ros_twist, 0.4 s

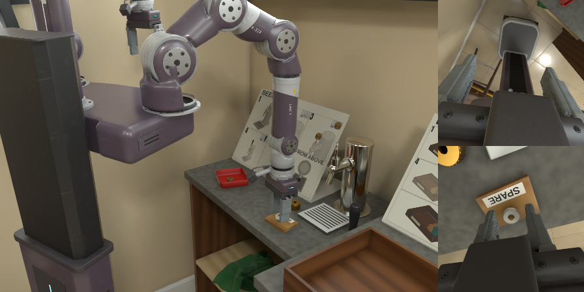R 317 -349 37, -1 0 -100, -53 -85 0, 40. L 321 121 461, 0 0 -100, 0 -100 0, 94. Base. Camera -603 -763 674, 76 51 -39, 55 -83 -2

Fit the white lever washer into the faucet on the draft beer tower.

right_twist: {linear: {x: 0.000, y: 0.001, z: 0.000}, angular: {x: 0.00, y: 0.00, z: 0.00}}
right_gripper: {position: 0.040}
left_twist: {linear: {x: 0.000, y: 0.000, z: 0.000}, angular: {x: 0.00, y: 0.00, z: 0.00}}
left_gripper: {position: 0.094}
cmd_vel: {linear: {x: 0.000, y: 0.000}, angular: {z: 0.000}}
